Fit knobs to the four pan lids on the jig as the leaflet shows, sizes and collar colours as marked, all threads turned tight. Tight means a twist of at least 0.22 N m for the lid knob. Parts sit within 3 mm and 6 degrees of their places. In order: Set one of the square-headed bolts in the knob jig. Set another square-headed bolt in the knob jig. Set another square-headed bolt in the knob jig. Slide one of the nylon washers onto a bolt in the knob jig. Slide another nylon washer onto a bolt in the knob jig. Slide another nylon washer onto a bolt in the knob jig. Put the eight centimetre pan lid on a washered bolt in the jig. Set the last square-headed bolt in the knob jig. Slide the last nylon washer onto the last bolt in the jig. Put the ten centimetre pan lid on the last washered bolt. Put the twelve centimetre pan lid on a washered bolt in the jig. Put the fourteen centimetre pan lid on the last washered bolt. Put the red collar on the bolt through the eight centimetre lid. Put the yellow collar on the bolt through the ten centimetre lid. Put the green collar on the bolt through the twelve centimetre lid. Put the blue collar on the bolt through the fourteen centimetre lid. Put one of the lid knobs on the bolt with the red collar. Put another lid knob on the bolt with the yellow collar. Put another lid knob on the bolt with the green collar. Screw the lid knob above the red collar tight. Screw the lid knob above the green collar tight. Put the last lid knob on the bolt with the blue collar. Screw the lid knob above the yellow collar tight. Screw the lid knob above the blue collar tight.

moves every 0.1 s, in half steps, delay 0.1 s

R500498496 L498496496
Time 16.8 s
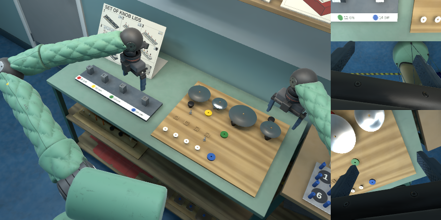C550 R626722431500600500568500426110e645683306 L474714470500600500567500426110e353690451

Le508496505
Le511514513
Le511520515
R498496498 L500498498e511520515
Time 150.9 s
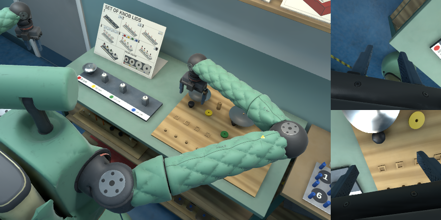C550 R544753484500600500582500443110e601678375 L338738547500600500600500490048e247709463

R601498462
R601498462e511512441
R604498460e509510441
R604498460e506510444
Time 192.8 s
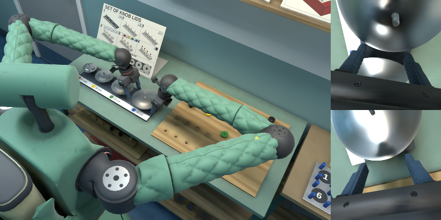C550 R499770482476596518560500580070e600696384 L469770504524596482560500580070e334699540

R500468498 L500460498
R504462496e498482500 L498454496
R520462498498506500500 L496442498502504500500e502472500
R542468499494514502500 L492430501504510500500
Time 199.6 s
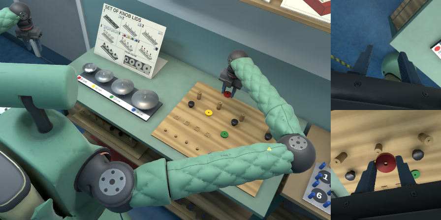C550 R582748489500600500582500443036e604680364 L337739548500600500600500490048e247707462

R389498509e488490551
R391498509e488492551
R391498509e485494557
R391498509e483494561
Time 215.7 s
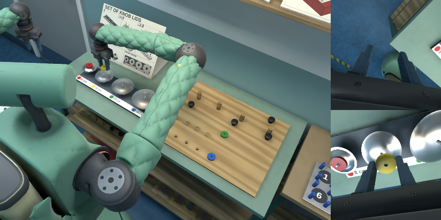C550 R427752532500600499582500443037e531672461 L337739548500600500600500490048e247707463

R494520500
R500516498
R500514496
R500510496
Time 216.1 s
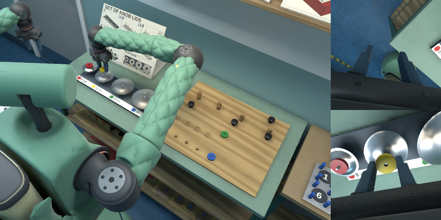C550 R426756533500600500582500443037e529675462 L337739548500600500600500490048e247707463

R500506498
R502502498
R502500498
hold
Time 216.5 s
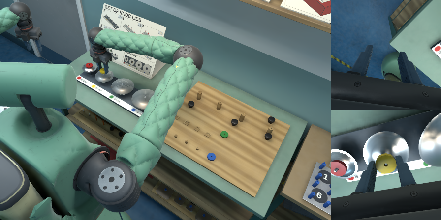C550 R426758533500600500582500443037e529677463 L337739548500600500600500490048e247707463

R500498496
hold
hold
R500500498
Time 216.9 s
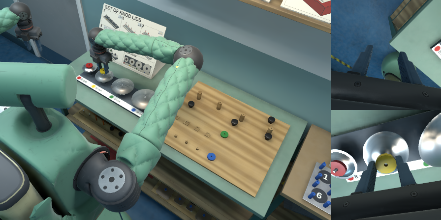C550 R426758533500600500582500443037e529677463 L337739548500600500600500490048e247707463

R500502498
R500504498e490504505
R502504498
R500506496
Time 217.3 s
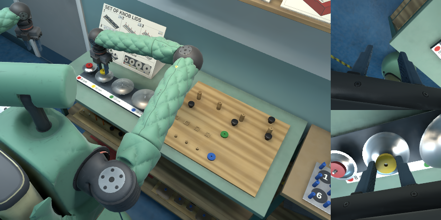C550 R426760533500600500582500443037e528677463 L337739548500600500600500490048e247707463

R500508496
R500510498
R500510498
R500510496
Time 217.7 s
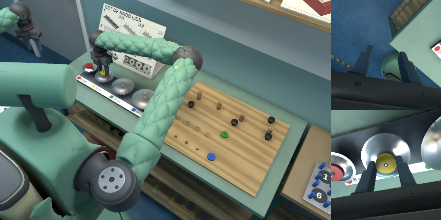C550 R426762533500600500582500443037e528678463 L337739548500600500600500490048e247707463

R500506496
R500502498
hold
hold
R500498496500500500510
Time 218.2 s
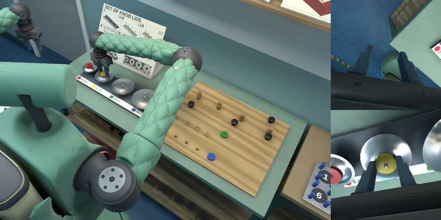C550 R426764533500600500582500443037e528679463 L337739548500600500600500490048e247707463

R500498496500500500509
hold
hold
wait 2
R500478498
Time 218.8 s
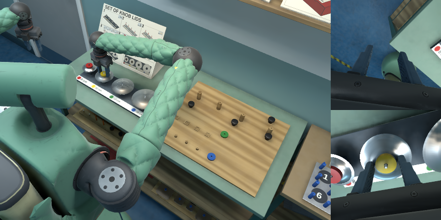C550 R426764533500600500582500443046e528679463 L337739548500600500600500490048e247707463

R504462496
R521458486
R542466473e532482480
R567476463
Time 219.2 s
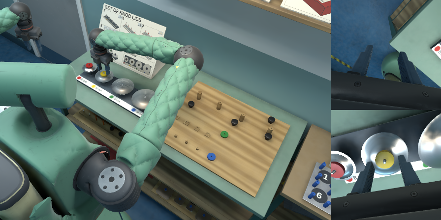C550 R427758532500600500583500443046e530676462 L337739548500600500600500490048e247707463

R582484452
R593490447e576496452
R595492445e574494448
R593494447e573498446
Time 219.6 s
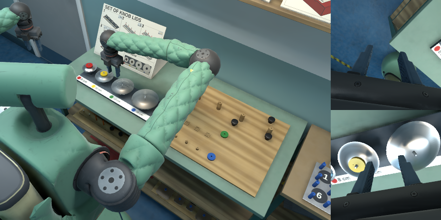C550 R444755523500600500582500443046e546673452 L338739548500600500600500490048e247707463

R593496447e571502443
R595498445e571500437
R593498445500500500506
R595498445
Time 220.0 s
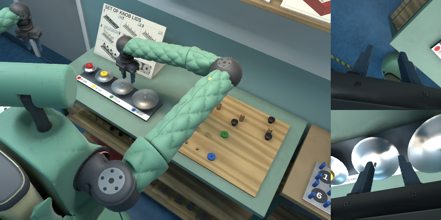C550 R464755512500600500583500444046e563671438 L337739548500600500600500490048e247707463

R595496447
R595496447e558504428
R593498445e554502426
R593496445e552502422
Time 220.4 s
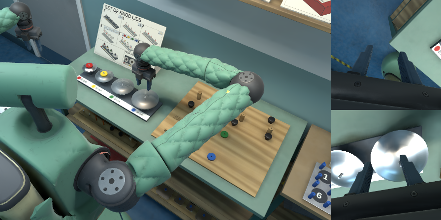C550 R484755501499600501583501444052e578671421 L338739548500600500600500490048e247707463

R597498446e551506418
R595498447e547508417
R593498445e541510419
R595496445e541514413
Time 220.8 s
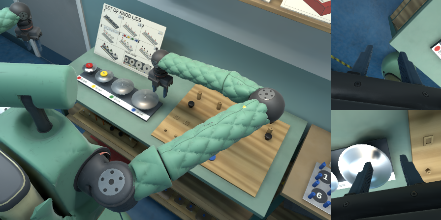C550 R504755490499600501583501444052e590672401 L337739548500600500600500490048e247707463

R595498445e537512411
R597498446e533510408
R597496446e527512412
R595496445e525514410
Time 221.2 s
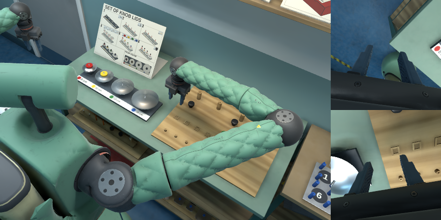C550 R525755479499600500583501444052e599673380 L337739548500600500600500490048e247707463

R593498445e521516411
R595500445e517516413
R595498447e513516417
R595500447e508516420
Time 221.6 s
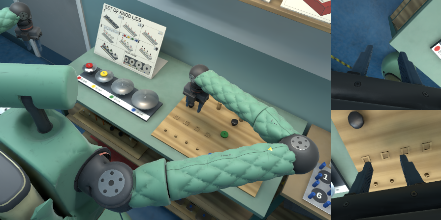C550 R545755468499600500583501444052e604676358 L337739548500600500600500490048e247707463

R595502445e507518418
R595506445e504522420
R593510447e502522426
R584520451e499518442
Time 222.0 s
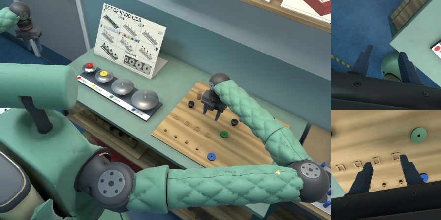C550 R565756458499600500583501444052e606680339 L337739548500600500600500490048e247707463

R569524459
R550530472
R530534482
R511534491
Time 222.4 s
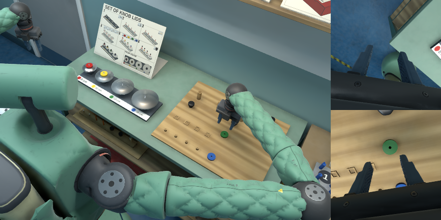C550 R580761449499600500582501443052e606684327 L337739548500600500600500490048e247707463

R504530494
R500520498
R500514498
R500510498
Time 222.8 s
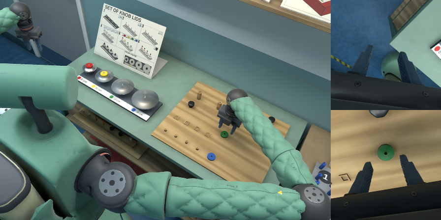C550 R581768448500600500582500443052e606687327 L337739548500600500600500490048e247707463

R500508496
hold
hold
hold
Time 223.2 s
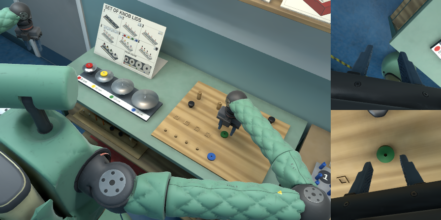C550 R581770448500600500582500443052e606688327 L337739548500600500600500490048e247707463

R502506502
R504518504
R504530502
R502536498e503508516
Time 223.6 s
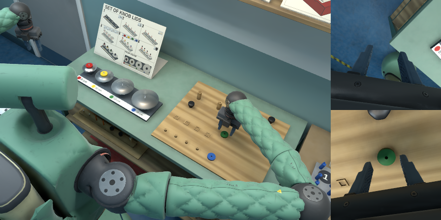C550 R582772449500600500582500443052e606688328 L337739548500600500600500490048e247707463

R500528496e501500516
R500514498e501502514 Le503496508
R500504498
hold
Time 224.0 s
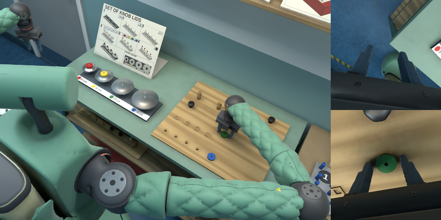C550 R582778449500600500582500443052e606690329 L337739548500600500600500490048e247707463

R500500496
R500498498500500500460
R500498498500500500460
R500498498500500500460
R500498496500500500460
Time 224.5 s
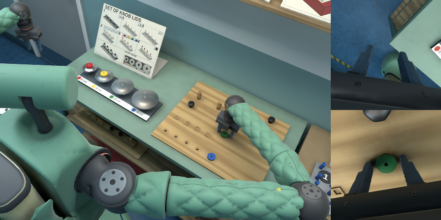C550 R582778449500600500582500443045e606690330 L337739548500600500600500490048e247706463

R500498496500500500490
R500498498500500500490
R500496498500500500490
hold
hold
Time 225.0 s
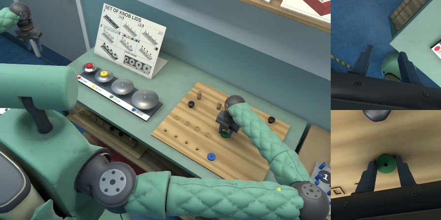C550 R582778449500600500582500443036e606690330 L337739548500600500600500490048e247706463

hold
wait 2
R500488498
R500474498
R498460498
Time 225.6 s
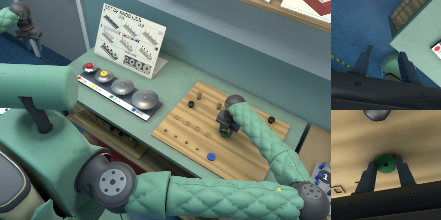C550 R582776449500600500582500443036e606689329 L337739548500600500600500490048e247706463

R496450500
R488438505
R475424512e498468520
R456420521
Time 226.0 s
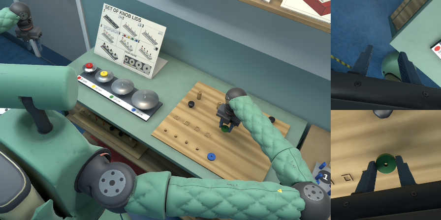C550 R580765450500600500582500443036e606687328 L337739548500600500600500490048e247706463

R435424531
R419442540500500500500
R408456547e500468580
R404474544e495470592
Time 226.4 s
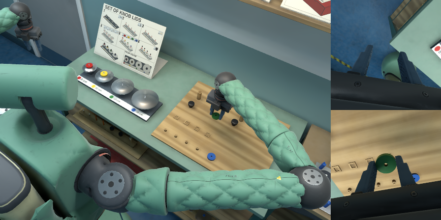C550 R565751458500600500582500443036e606680337 L337739548500600500600500490048e247706463

R402484546e492474596
R404492546e490482596
R404494548e486484601
R400498548e481486607
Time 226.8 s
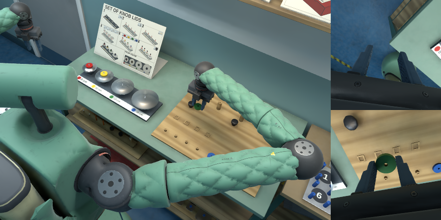C550 R544748468500600500582500443036e604674356 L337739548500600500600500490048e247706463

R400500548e477488609
R400498548e471488610
R402496548e467490608
R402496548e461492609
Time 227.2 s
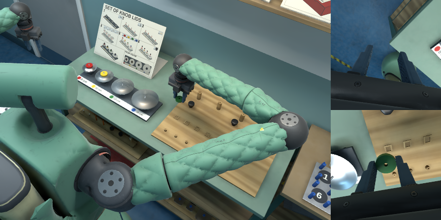C550 R523748479500600500582499443036e599670378 L337739548500600500600500490048e247706463

R400498548e455492611
R404498546e454494603
R404496546e448494602
R400496548
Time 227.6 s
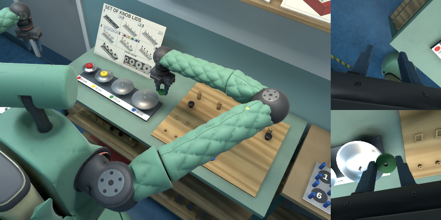C550 R502748490500600500582500443036e590667399 L337739548500600500600500490048e247706463

R402498548
R400500548e434502599
R404498548e430502595
R402498548e426504592
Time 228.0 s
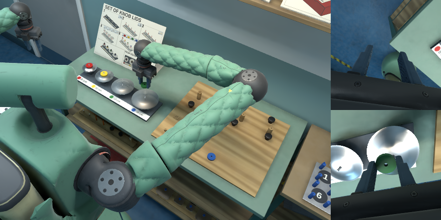C550 R480749501500600499582500443036e577666420 L337739548500600500600500490048e247706463

R402502546e425510588
R410506541e425512580
R423508536e434514567
R442512527e448516552
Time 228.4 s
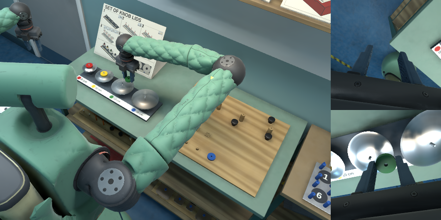C550 R460750511500600499582499443036e562667437 L337739548500600500600500490048e247706463

R461518517
R479522508
R492522501
R500518498
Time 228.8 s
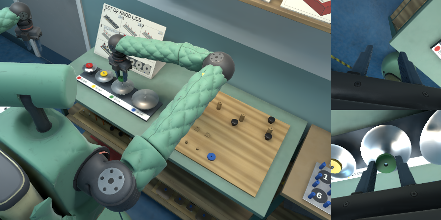C550 R453754515500600500582500443036e555669445 L337739548500600500600500490048e247706463

R502512496
R502508496
R500506498
R500504498
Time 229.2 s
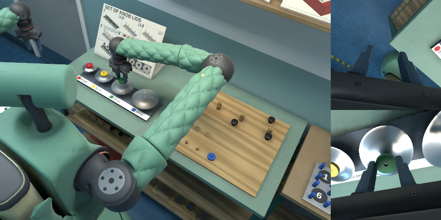C550 R453758515500600500582500443036e554671445 L337739548500600500600500490048e247706463

R500502498
hold
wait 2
R500498496
R500502496
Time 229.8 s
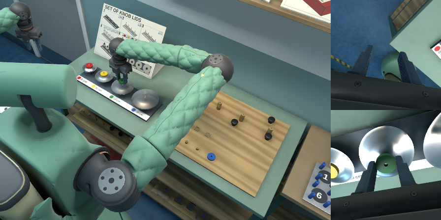C550 R453758515500600500582500443036e554672446 L337739548500600500600500490048e247706463

R502504496
R502506496
R500506496
R500508498
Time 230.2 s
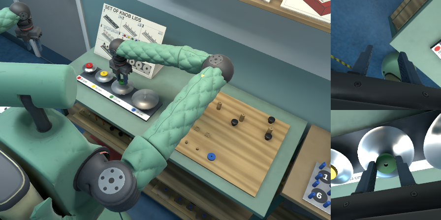C550 R453760515500600500582500443036e555673446 L337739548500600500600500490048e247706463

R500508498
R500510498
R500510496
R500506496
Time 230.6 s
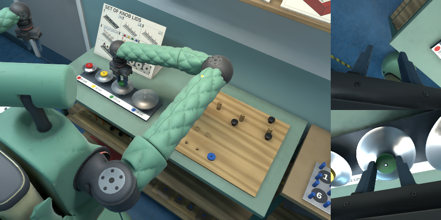C550 R453762515500600500582500443036e554674446 L337739548500600500600500490048e247706463

R500502498
hold
hold
hold
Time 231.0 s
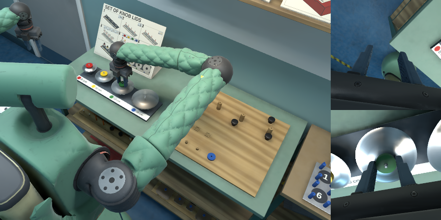C550 R453764515500600500582500443036e554675446 L337739548500600500600500490048e247706463

R500496496500500500510
hold
hold
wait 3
R500482498e494492504
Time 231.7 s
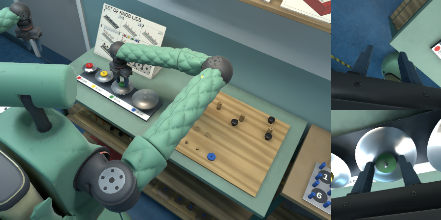C550 R453763514500600500582500443046e554675446 L337739548500600500600500490048e247706463

R504466494e494480500
R520460482e513482485
R537468465e532490470
R556476446e548492456
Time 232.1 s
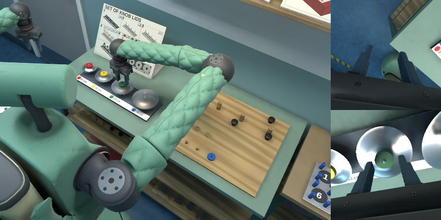C550 R454758513500600500582500443046e556671444 L337739548500600500600500490048e247706463

R574484434e561494441
R580490428e566496431
R580492426e566502427
R580494424e562500423
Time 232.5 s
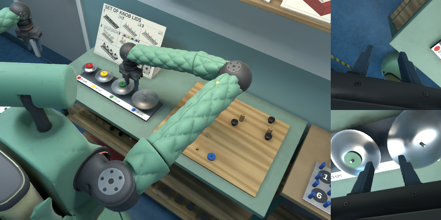C550 R469755501500600500582500443046e570668430 L338739548500600500600500490048e247706463

R582496424500500500506e561498417
R582498424
R582498424
R584498424
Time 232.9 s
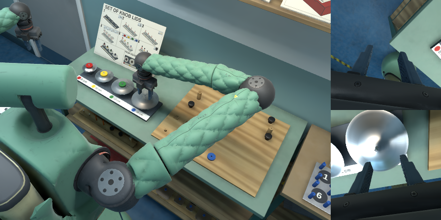C550 R486755485500600501583501444052e584668411 L337739548500600500600500490048e247706462

R584498424e548506402
R584498424e545502395
R582498424
R584498422
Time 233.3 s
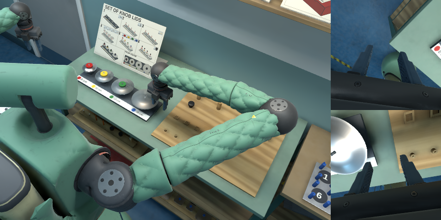C550 R504755470499600501583501444052e596669387 L337738548500600500600500490048e247706462

R582496424
R580498426e523514387
R582498426e517516385
R584498424e512520381
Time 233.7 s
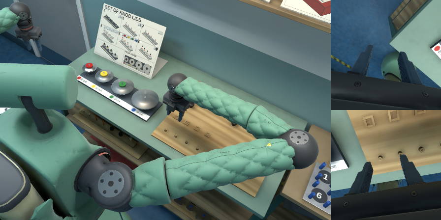C550 R522755454499600501583501444052e603673360 L337738548500600500600500490048e247706462

R580498424e506522380
R584500422
R582502424
R582506426
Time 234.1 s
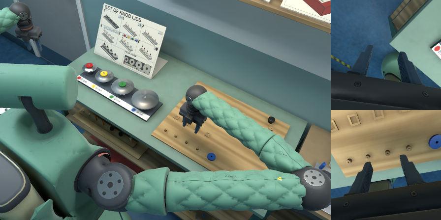C550 R540755438499600501583501444052e605678331 L337739548500600500600500490048e247706463

R582512426
R574520434e482532404
R563526443 Le503498508
R541532461
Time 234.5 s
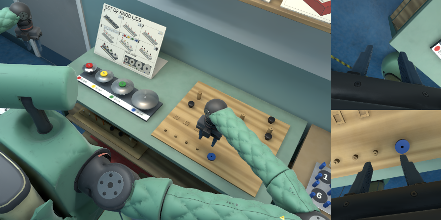C550 R557758423499600501583501444052e602687306 L337739548500600500600500490048e247706463

R524538476
R513534489
R504528494
R500520496
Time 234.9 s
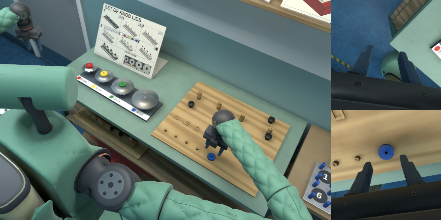C550 R563765417499600500583501444052e600692298 L337739548500600500600500490048e247706463

R500516498e503496514
R500510498
R500506498
hold
